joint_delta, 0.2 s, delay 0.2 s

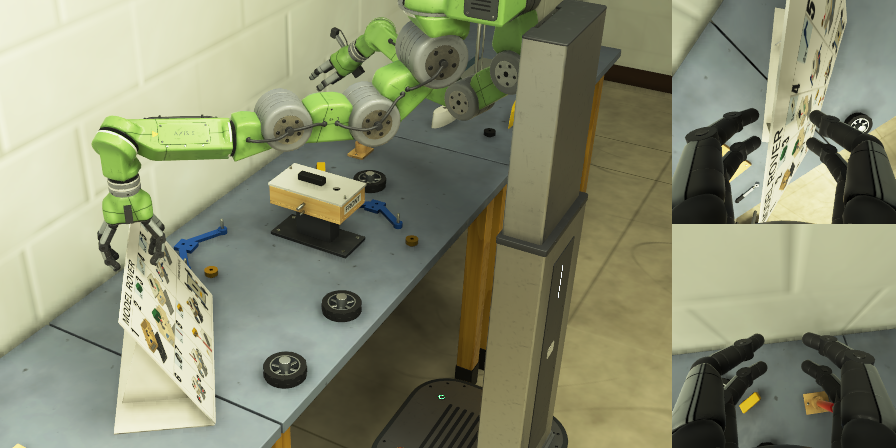R joints 14 -16 53 75 27 -76 103, 636 -310 250, 73 -9 -67, -11 -99 1, 42, tips 18 -29 147, 18 28 147, -18 29 147, -18 -29 146. L joints 48 48 34 15 41 -120 38, 491 645 262, 0 0 -100, -71 -71 0, 56, tips 18 36 147, 18 -36 147, -18 -36 147, -18 36 147. Torso joints 826. Base. Camera -632 1773 1293, 43 -73 -53, -86 -51 0

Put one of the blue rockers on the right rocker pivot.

R438390552535499359599522t500489500i500511500m500512500r500489500 L458281787548591452699501i500500500m500500500r500500500 T502 B500500500
